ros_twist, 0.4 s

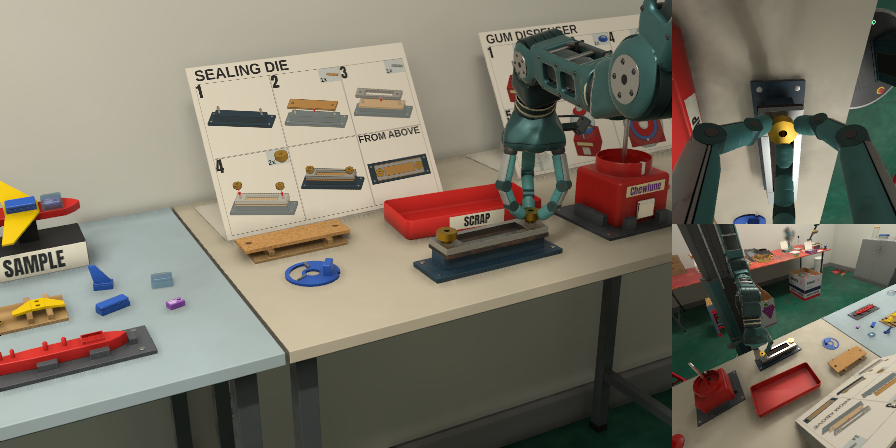R 432 -268 70, -7 9 -99, -56 82 11, 24, tips 0 -22 152, 17 10 153, -16 9 151. Base. Camera -109 801 517, 61 -70 -37, -76 -65 -4

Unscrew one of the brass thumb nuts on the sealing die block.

twist: {linear: {x: 0.000, y: 0.000, z: -0.002}, angular: {x: -0.02, y: 0.00, z: -0.08}}
gripper: {position: 0.011}
thumb: {thumb_x: 0.000, thumb_y: -0.048, thumb_z: 0.023}
index: {index_x: 0.055, index_y: 0.040, index_z: 0.033}
middle: {middle_x: -0.048, middle_y: 0.025, middle_z: 0.025}
cmd_vel: {linear: {x: 0.000, y: 0.000}, angular: {z: 0.000}}
